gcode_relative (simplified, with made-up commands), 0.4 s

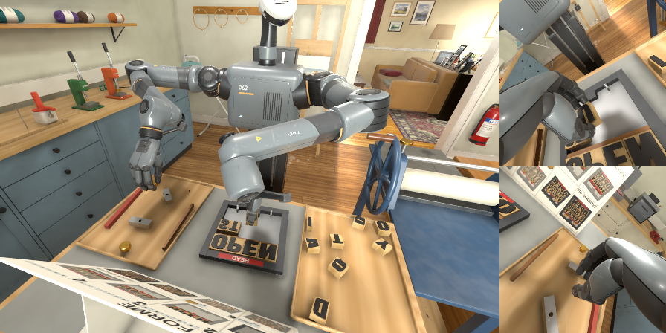R 506 -233 112, -1 -1 -100, 100 9 -1, 18, tips 17 29 124, 25 64 124, 6 64 124, -13 40 67. L 509 85 85, -1 0 -100, 97 22 -1, 37, tips 17 -20 123, 26 -74 124, 6 -73 124, -14 -42 56. Base. Camera 945 201 538, -80 -23 -55, -29 96 2

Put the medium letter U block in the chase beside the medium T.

T1 G91 G1 X0.0 Y0.0 Z0.0 A0.0 B0.0 C0.0 S17.6
T2 G91 G1 X5.9 Y-13.8 Z-21.7 A-0.2 B0.4 C-6.7 S22.4
